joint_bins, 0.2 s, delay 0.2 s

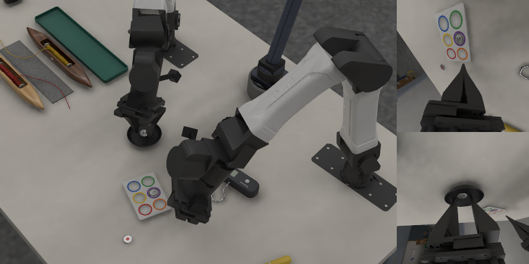R joints 40 -1 131 24 99 17, 304 -109 18, 43 16 -89, -36 93 0, 29. L joints 25 11 119 19 85 72, 404 77 36, 42 -28 -86, -60 63 -50, 0. Camera 931 627 1145, -48 -44 -76, -69 72 2

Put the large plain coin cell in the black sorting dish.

128 126 127 134 128 128 98 128 125 124 135 128 128 122
